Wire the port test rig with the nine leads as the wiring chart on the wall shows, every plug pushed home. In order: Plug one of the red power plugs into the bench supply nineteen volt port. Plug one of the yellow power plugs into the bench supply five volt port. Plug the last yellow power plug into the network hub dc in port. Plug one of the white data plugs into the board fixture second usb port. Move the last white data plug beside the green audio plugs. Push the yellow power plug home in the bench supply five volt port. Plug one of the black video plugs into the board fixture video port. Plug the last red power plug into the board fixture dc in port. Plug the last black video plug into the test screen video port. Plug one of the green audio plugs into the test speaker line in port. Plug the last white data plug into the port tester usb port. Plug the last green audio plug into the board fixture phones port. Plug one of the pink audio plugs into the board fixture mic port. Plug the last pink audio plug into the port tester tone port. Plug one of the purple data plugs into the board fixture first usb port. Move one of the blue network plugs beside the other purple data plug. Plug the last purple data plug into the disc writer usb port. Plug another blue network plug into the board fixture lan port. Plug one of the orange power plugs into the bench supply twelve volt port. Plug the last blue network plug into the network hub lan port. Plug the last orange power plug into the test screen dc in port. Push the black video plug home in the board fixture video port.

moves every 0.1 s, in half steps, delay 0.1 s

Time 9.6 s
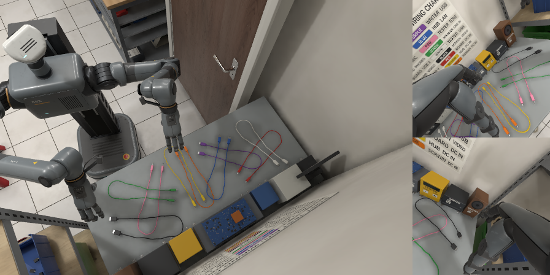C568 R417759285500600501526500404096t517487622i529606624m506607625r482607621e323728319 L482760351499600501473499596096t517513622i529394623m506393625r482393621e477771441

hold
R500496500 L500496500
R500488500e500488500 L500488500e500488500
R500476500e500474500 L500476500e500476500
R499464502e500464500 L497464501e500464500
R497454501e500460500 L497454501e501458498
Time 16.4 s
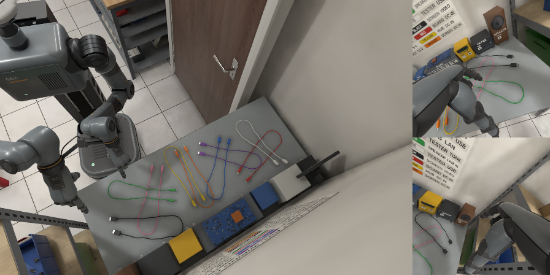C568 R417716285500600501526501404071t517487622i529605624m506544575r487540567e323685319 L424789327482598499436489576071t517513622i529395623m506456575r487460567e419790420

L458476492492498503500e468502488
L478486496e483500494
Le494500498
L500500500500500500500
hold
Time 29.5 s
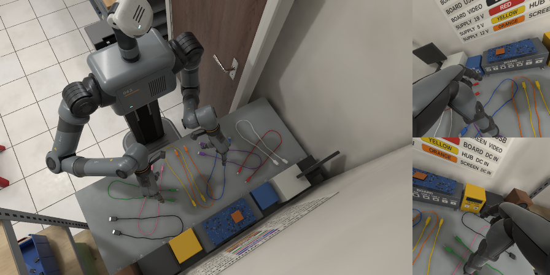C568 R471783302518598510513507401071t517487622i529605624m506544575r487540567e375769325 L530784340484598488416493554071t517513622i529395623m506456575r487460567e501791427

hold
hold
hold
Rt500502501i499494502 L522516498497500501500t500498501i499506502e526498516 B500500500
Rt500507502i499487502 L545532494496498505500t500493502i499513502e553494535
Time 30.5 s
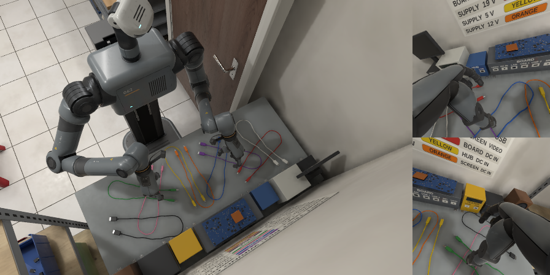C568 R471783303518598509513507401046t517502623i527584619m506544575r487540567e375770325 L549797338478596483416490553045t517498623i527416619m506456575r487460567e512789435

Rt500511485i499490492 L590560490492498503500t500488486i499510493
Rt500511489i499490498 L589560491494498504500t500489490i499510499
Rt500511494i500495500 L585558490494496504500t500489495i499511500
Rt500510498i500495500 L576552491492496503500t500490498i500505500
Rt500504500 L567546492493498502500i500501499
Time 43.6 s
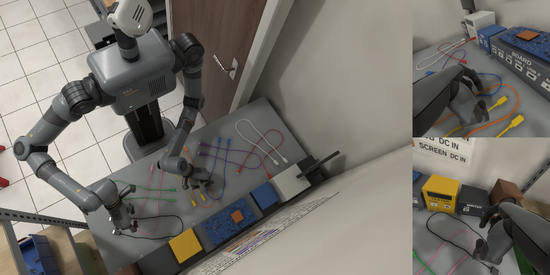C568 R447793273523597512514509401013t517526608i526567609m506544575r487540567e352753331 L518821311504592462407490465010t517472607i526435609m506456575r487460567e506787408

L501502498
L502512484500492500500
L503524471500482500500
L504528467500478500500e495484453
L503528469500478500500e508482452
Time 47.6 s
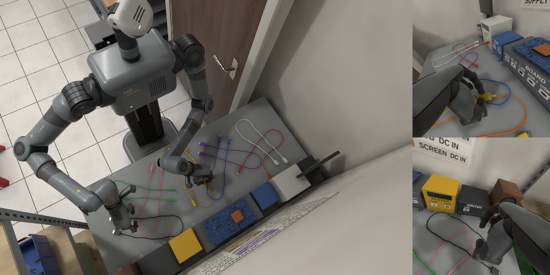C568 R448793273523597512514509401013t517526608i526567609m506544575r487540567e352753331 L521813317512592463413492451000t517465608i525444610m506455563r486457557e516785404

L490442586502516494500e449524583
L489444584502516494500e461514579
L491448580501518496500e473508575
L492454570501518496500e489502567
L494462555501516496500e503498553
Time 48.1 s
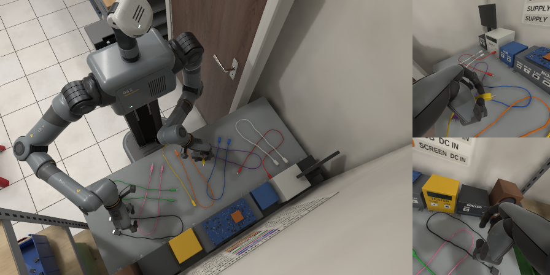C568 R447793273523597512514509401013t517526608i526567609m506544575r487540567e352753331 L518797340508592462406495467000t517465608i525444610m506455563r486457557e505790427

L497478531501510498500e504498529
hold
hold
hold
hold
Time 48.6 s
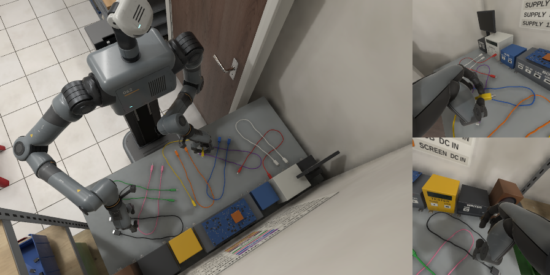C568 R447793273523597512514509401013t517526608i526567609m506544575r487540567e352753331 L517793345507592462404496473000t517465608i525444610m506455563r486457557e505790434

L501500503
R500496500 L501496503
R500488500e502492501 L500488500e500488500
R500476500e502480501 L498476499e500474500
R500464500e502466501 L500464500e500464500
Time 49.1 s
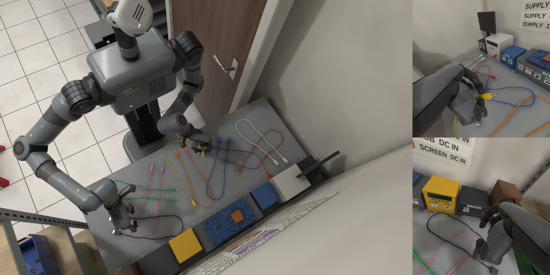C568 R447792273523597512514509401013t517526608i526567609m506544575r487540567e352753331 L518792346507592462404496473000t517465608i525444610m506455563r486457557e505789434

R499454502e501458498 L502454501e501460498
R499448502e500454496 L500448500e500458496
R500450500e501456496 L500452500e499458497
R501458498e501458498 L500458500e500458500
R500460500e501460498 L500460500e499458502
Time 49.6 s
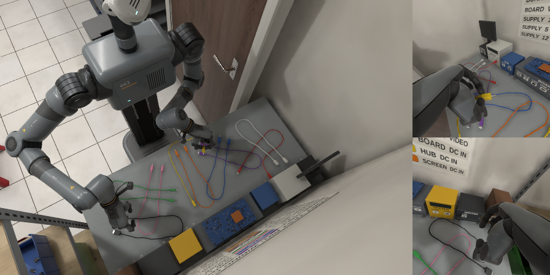C568 R447778273523597512514508401013t517526608i526567609m506544575r487540567e352741331 L518778346507592462404496473000t517465608i525444610m506455563r486457557e505778433

R500460500e500460500 L499460502e499460502
R502460501e501460498 L499460502e500460500
R502460501e501460498 L500460500e502460501
R500460500e500460500 L500462500e502460501
R500460500e500460500 L500460500e500460500
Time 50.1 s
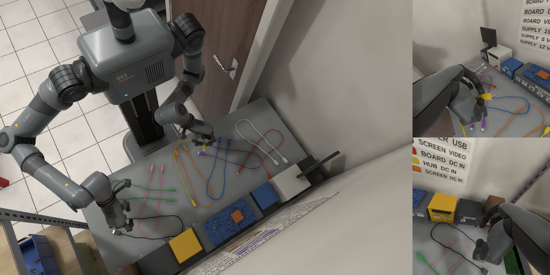C568 R448767273523597512514508401013t517526608i526567609m506544575r487540567e353730331 L517767346507592462404496473000t517465608i525444610m506455563r486457557e505767433

R500460500e500460500 L500460500e500458500
R499458502e500458500 L500458500e500458500
R499460502e500460500 L500458500e500458500
R500466500e501462503 L500464500e500458504
R500478500e501470503 L500478500e501464509
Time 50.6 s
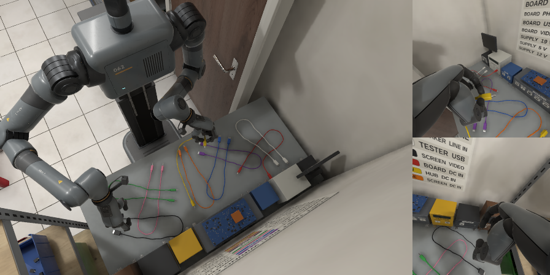C568 R447756273523597512514508401013t517526608i526567609m506544575r487540567e352719331 L517756345507592462404496473000t517465608i525444610m506455563r486457557e505756433

R500490500
L500498500
hold
L500496500
hold
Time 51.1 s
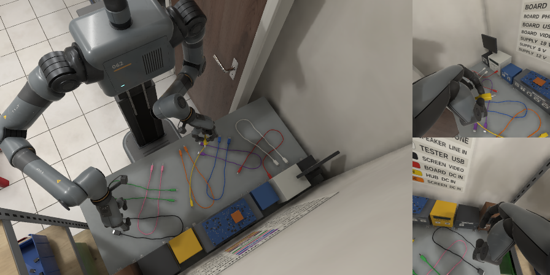C568 R447754273523597512514509401013t517526608i526567609m506544575r487540567e353715332 L517754346507592462404496473000t517465608i525444610m506455563r486457557e505751434

hold
hold
L506498502
L527494508500492500500
L553490518500484500500
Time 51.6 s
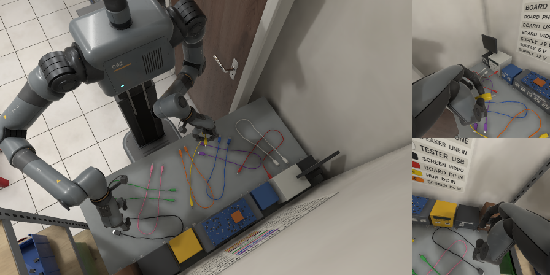C568 R447754273523597512514508401013t517526608i526567609m506544575r487540567e353715332 L519754346507592462404496472000t517465608i525444610m506455563r486457557e505751434

L573488526500482500500
L587486531500482500500
L592482533501482498500e497498507
L594482534501482498500e486500503
L592486540499480497500e496500505
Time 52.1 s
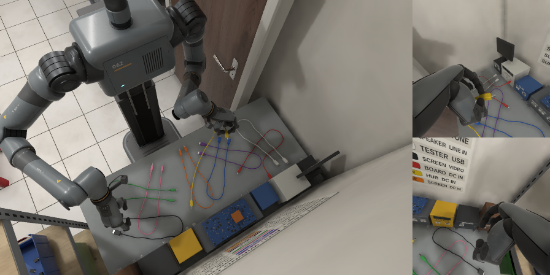C568 R448754273523597512514508401013t517526608i526567609m506544575r487540567e353715332 L541750354514592464410496456000t516465608i525444610m506455563r486457557e506751436

L589490547499480497500e511498511
L585492557501482498500e514496518
L582494564500482500500e512494524
L577496568500482500500e504496523
L571498566501482498500e494498515
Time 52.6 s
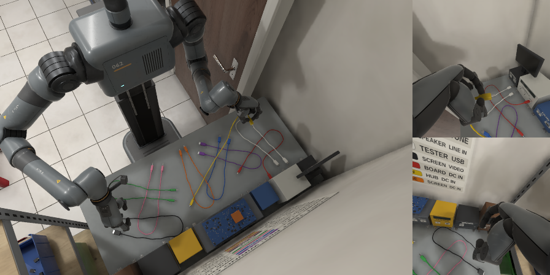C568 R448754273523597512514509401013t517526608i526567609m506544575r487540567e353715332 L565748369520592466419496441000t516465608i525444610m506455563r486457557e507750440

L559500557501480498500
L547500546501482498500
L527500525501488498500
L510500508
hold
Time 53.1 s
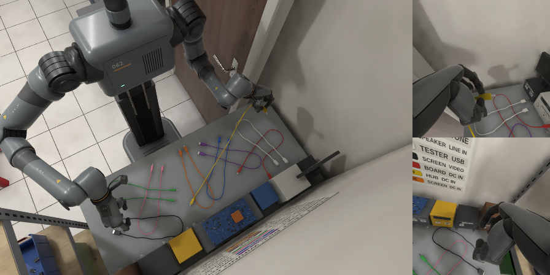C568 R448754273523597512514509401013t517526608i526567609m506544575r487540567e353715332 L578748381525592470428497430000t516465608i525444610m506455563r486457557e507750442

hold
hold
hold
hold
R500502500 L500502500
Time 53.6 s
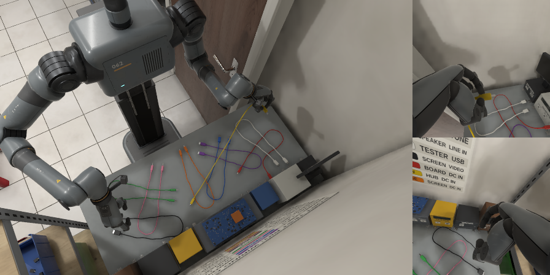C568 R447754273523597512514508401013t517526608i526567609m506544575r487540567e353715332 L578748381525592470428497430000t516465608i525444610m506455563r486457557e507750442

R500510500e500510500 L500510500e502510501
R500522500e501524498 L500522500e502524501
R500534500e501536498 L500534500e502536501
R500542500e500540500 L500542500e499540502
R500550500e499544502 L500550500e494542504
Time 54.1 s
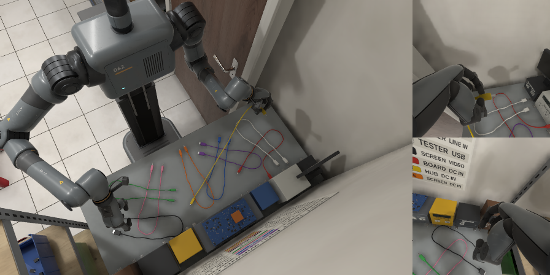C568 R447760273523597512514509401013t517526608i526567609m506544575r487540567e353719332 L578754381525592470428497430000t516465608i525444610m506455563r486457557e507754443

R500550500e501544503 L500548500e495540502
R499544502e500540500 L500542500e497540501
R499540502e500538500 L500540500e500540500
R500536500e501540498 L500538500e502540501
R500538500e501540498 L500538500e502540501
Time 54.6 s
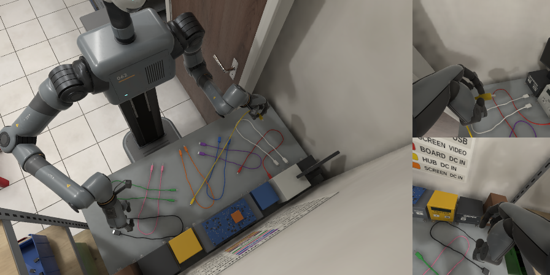C568 R447773273523597512514509401013t517526608i526567609m506544575r487540567e353731332 L578767381525592470428497430000t516465608i525444610m506455563r486457557e506765443

R500540500e501540498 L500538500e500540500
R500540500e500540500 L500540500e498540499
R500538500e501540498 L499538502e500540500
R500540500e501542498 L499540502e500540500
R500540500e501542498 L500540500e500542500
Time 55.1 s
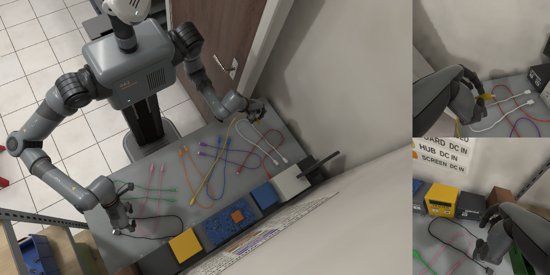C568 R447783273523597512514509401013t517526608i526567609m506544575r487540567e353742332 L578777381525592470428497430000t516465608i525444610m506455563r486457557e506777443

R500540500e500540500 L500540500e501542498
R500540500e500542500 L500540500e500542500
R499540502e500542500 L500540500e500540500
R499538502e501540498 L500538500e502540501
R500532500e501538496 L500532500e505540498
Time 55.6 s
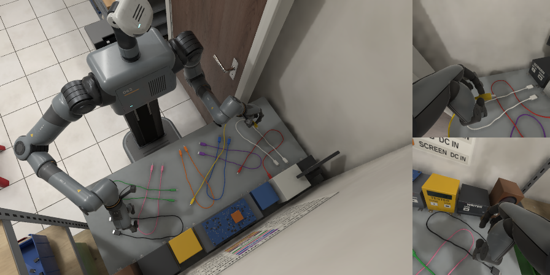C568 R447795273523597512514509401013t517526608i526567609m506544575r487540567e353754332 L578789381525592470428497430000t516465608i525444610m506455563r486457557e506788443

R500520500e501530496 L500522500e507534494
R500508500
hold
hold
hold
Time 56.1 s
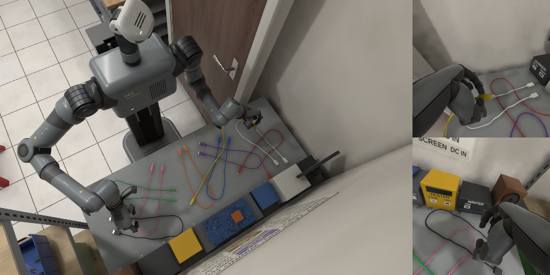C568 R447798273523597512514508401013t517526608i526567609m506544575r487540567e352760332 L578793381525592470428497430000t515465608i525444610m506455563r486457557e507795442

hold
hold
L509510488499500504500
L518520477497500507500
L524528466495500507500
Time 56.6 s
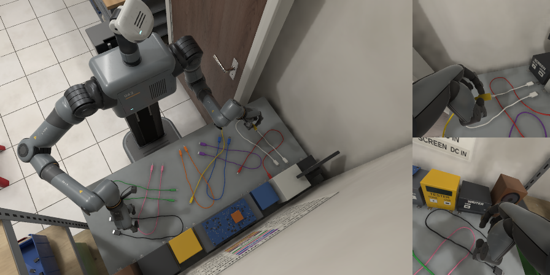C568 R447799273523597512514508401013t517526608i526567609m506544575r487540567e352760332 L579794379523592469428495430000t515465608i525444610m506455563r486457557e508795441

L530532462495500507500
L534538455495500507500
L537542450495500507500
L541548445495500507500e528496460
L543552439495500507500e534494457
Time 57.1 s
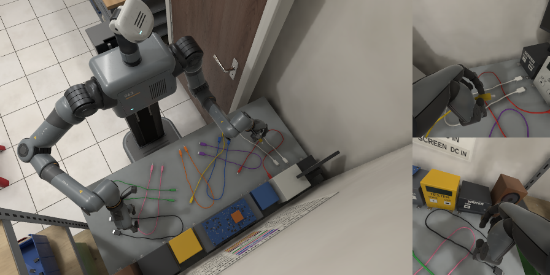C568 R447799273523597512514508401013t517526608i526567609m506544575r487540567e352760332 L588805367517592466429487431000t515465608i525444610m506455563r486457557e512795432

L545552438495500507500e533492455
L545550438495500507500e531488452
L541546445495500507500e528488455
L535540454495500507500e526488461
L530532460495500507500
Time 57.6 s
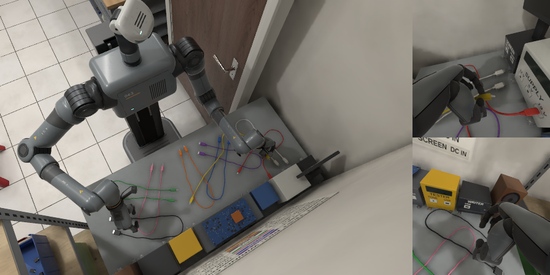C568 R447799273523597512514508401013t517526608i526567609m506544575r487540567e352760332 L599819351510592462431479431000t515465608i525444610m506455563r486457557e520793419

L525526469495498507500
L515514484
L504504495
hold
hold
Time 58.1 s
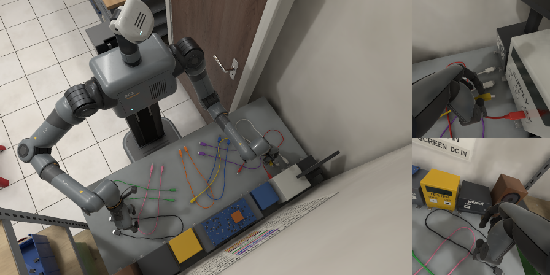C568 R447799273523597512514509401013t517526608i526567609m506544575r487540567e352760332 L603824345506592460432475431000t515465608i525444610m506455563r486457557e524790413

hold
Lt509473481i498527476
hold
hold
hold
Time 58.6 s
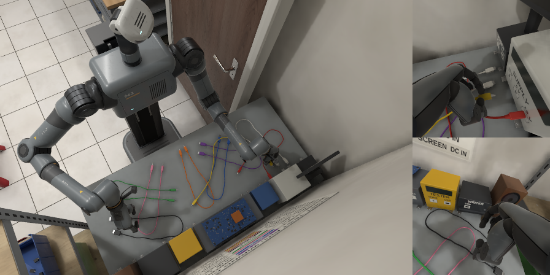C568 R447799273523597512514509401013t517526608i526567609m506544575r487540567e352760332 L603824345507591460432475431000t516465608i525444610m506455563r486457557e524790413

hold
L507502488
L516504476
L517502472
L516502476498502499500
L512502479
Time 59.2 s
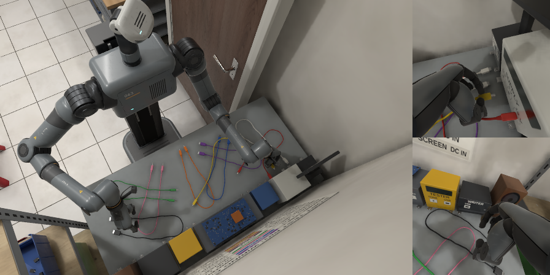C568 R447799273523597512514508401013t517526608i526567609m506544575r487540567e352760332 L605824341507592460432475431000t516465608i525444610m506455563r486457557e526789409

L511500483
L509500487
L507500488
L504500489
L505500491
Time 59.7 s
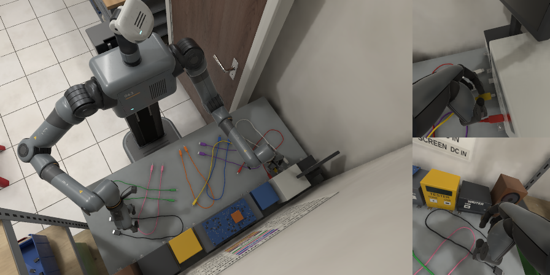C568 R447799273523597512514508401013t517526608i526567609m506544575r487540567e352760332 L608825336506591459431475432000t516465608i525444610m506455563r486457557e529786405

L505498491
L504496489
L504498491
hold
hold
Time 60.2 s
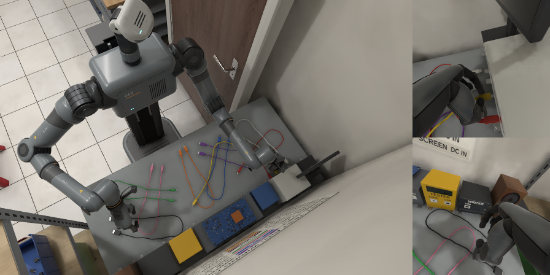C568 R447799273523597512514508401013t517526608i526567609m506544575r487540567e352760332 L609825335506591460431475432000t516465608i525444610m506455563r486457557e530785403

L506498490
L508496486
L508496484
L510498480
L511498478
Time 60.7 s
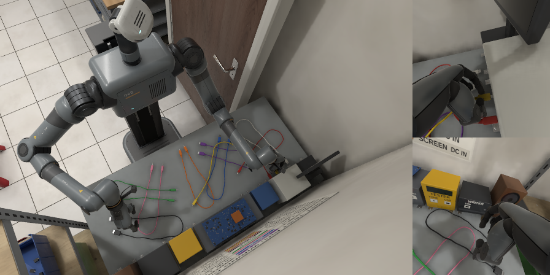C568 R447798273523597511514508401013t517526608i526567609m506544575r487540567e353760332 L610825334506591460432475432000t515465608i525444610m506455563r486457557e531784402

L509500476
L507500477t509474482i498527477
R502504494
hold
R502504494502502501500
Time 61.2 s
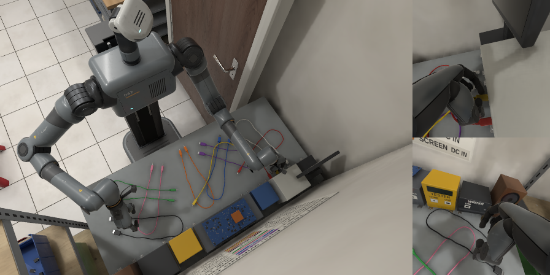C568 R447798274523597511514508401013t517526608i526567609m506544575r487540567e353760332 L611824333507591460432475431000t512464607i525443610m506455563r486457557e531783401

hold
hold
hold
hold
hold
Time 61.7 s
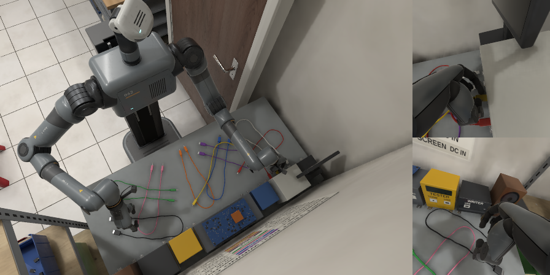C568 R447798274523597512513509401013t517526608i526567609m506544575r487540567e353760331 L611824333507591460432475431000t511463606i525443610m506455563r486457557e531783401

R504502495500498500500 L503502482
hold
L502500484t506486493i499516490
L501500487t501500500i500501500
L498500493t500501500i500499500
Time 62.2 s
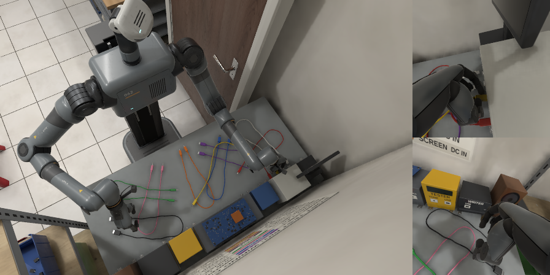C568 R447798274523597512514508401013t517526608i526567609m506544575r487540567e353760331 L611824333507591460432475431000t511463607i525444610m506455563r486457557e531783401

L496500499t500502500i500498500
L492502510499498502500t500503500i500498499
R501500503 L489504522499490504500t500504500i500497499
R503498503 L489508528500486504500t503505501i501494499m500501504r500501504
L491508524500484504500t504504501i500496499m500500506r500502506
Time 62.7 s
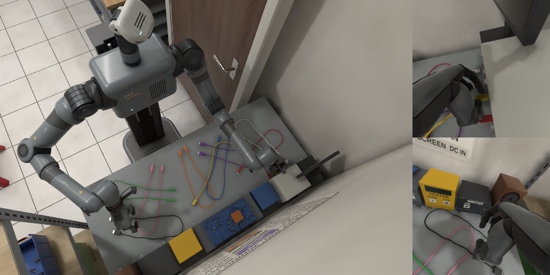C568 R447799273523597512514509401013t517526608i526567609m506544575r487540567e352760332 L610824334507591459434473430002t511466606i525441610m506455563r486457557e530785402

L492506516499488502500t505502501m500500506r500502507
L495504507m500500506r500501505
R498500499 L497502501t502500500m500500505r500500504
Lt501500500m500501504
R497500501 L499500497t501500500r500500502
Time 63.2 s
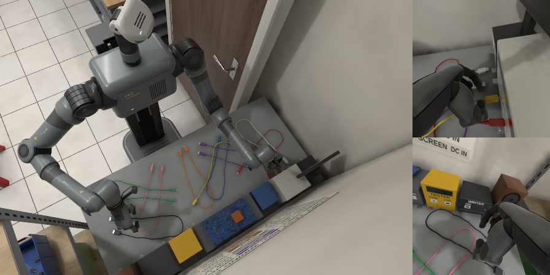C568 R448799273523597512514509401013t517526608i526567609m506544575r487540567e353760331 L608826338509591460440472425007t516470607i525437609m506456572r487460565e528786403

Lm500500502
R498500499 L499500497m500500501
Lt500496500i499505500
hold
Lt500496500i499505500
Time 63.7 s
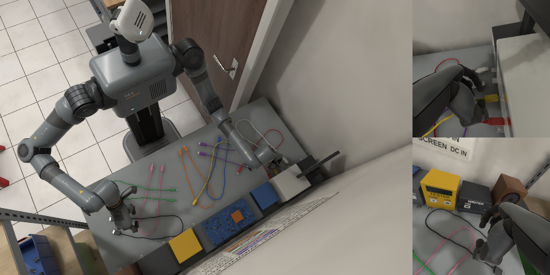C568 R447799273523597512514509401013t517526608i526567609m506544575r487540567e352760331 L608826338509591460440472425006t517469607i525438609m506456575r487460567e528786403

Li499505500
Lt500498500i499505500
Lt500497500i499505500
Lt500497500i499505500
Lt500501500i500501499
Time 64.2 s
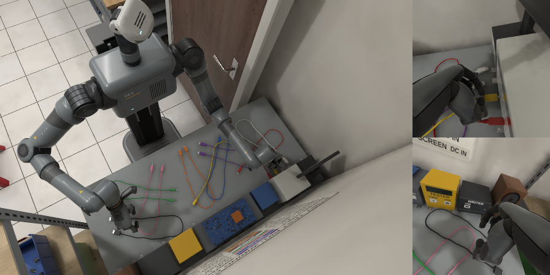C568 R447799273523597512514509401013t517526608i526567609m506544575r487540567e352760331 L608826338509591460440472425000t517465608i525445609m506456575r487460567e528786403

Lt501494496i499507494m500500498r500500499
Lt503486492i499513489m500500497r500500497
Lt503484491i499515489
Lt502489495i499510494m500500497r500500497
L501496498t503488495i499512493m500500497r500500497
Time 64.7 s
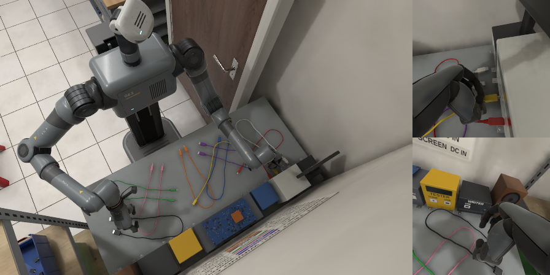C568 R447799273523597512514509401013t517526608i526567609m506544575r487540567e352760331 L608826338509591460440472425000t517460605i524451606m506456572r487460564e528786403

L500494494t503486493i499513491m500500497r500500497
L502494490t504484491i499515489m500500497r500500497
L502496490t504484491i499515489m500500497r500500497
L504496489t505484491m500500497e513492494
L505498487t505489495i499509494m500500497r500499497
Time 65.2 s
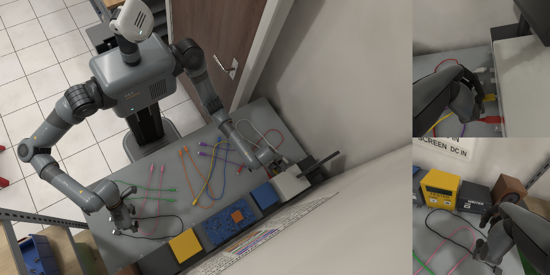C568 R447799273523597512514509401013t517526608i526567609m506544575r487540567e352760331 L608825336509591460440472425000t515458605i524453606m506456568r487460560e528785402

L508498486t505496500i500503499m500500497
L509500487t504503504i500496503m500499499r500498499
L509500487t505505504i501495503m500500503r500500503
Lt505505504i500495503m500500506r500501506
L507504494m500501507r500502507
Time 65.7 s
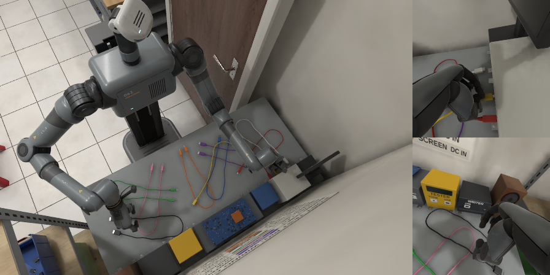C568 R447798273523597512514509401013t517526608i526567609m506544575r487540567e353759331 L609824335509591460440472425000t512455604i524453607m506456565r487458558e530784400

L504506500t506498501i500502499r500501504
L502506501i500503498m500500501r500500501
L502504501t506499500i500502498r500499499
Lt505504502i500497501m500499500r500499500
Lm500500502r500500502
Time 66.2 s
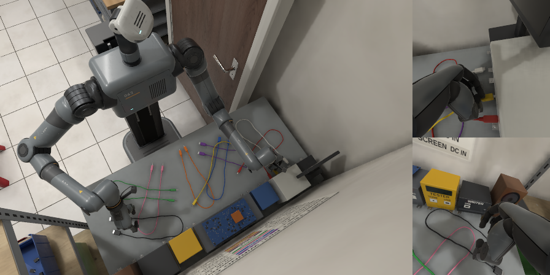C568 R447799273523597512514509401013t517526608i526567609m506544575r487540567e352759332 L608825335509591459440472425000t513455605i524453607m506456571r487459564e530785401

Lt505499500i500502499
Lt505494497i499507496m500501500r500501500
L503500497t505498499i500502498
L501500498t504507501i501492500m500500501r500500501
L500498500t502513502i501485502m500499502r500500502
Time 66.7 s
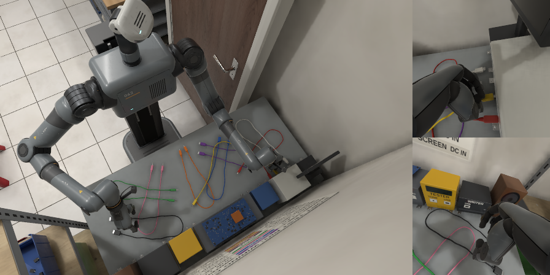C568 R447799273523597512514509401013t517526608i526567609m506544575r487540567e352759331 L608825335509591460440472425000t513455605i524453607m506457572r487460564e530785401

L499500502t502514503i501486502
L495504507t503513503i501490502
L491510512t504510503i500496501m500500501
L494510510t504507501i500499500
Lt501501500
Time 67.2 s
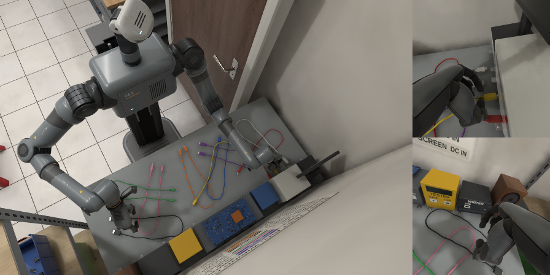C568 R447799273523597512514509401013t517526608i526567609m506544575r487540567e352759331 L607826337509591459440472425008t517471608i525437609m506456574r487460566e528786403

Lt500498500
Lt499497500
Li500502500
L500502500t499496499i499505500
L500504500t500496500e510498508
